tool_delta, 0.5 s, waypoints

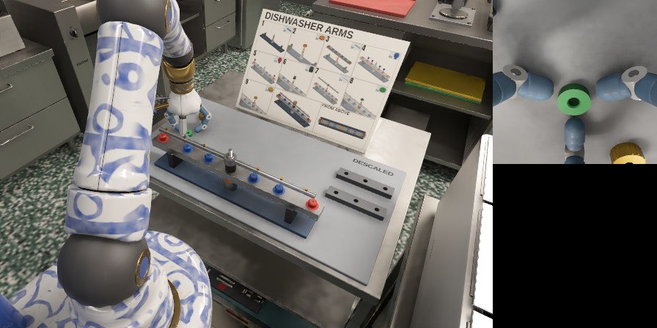R -149 589 745, 1 100 1, 2 -1 100, 38, tips 0 -27 132, 23 13 132, -23 13 132. Base. Camera 598, 2 68 73, 100 -3 0

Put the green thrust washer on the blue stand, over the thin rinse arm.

R500500502500500500491t500504498i495497498m506497498 B500500500
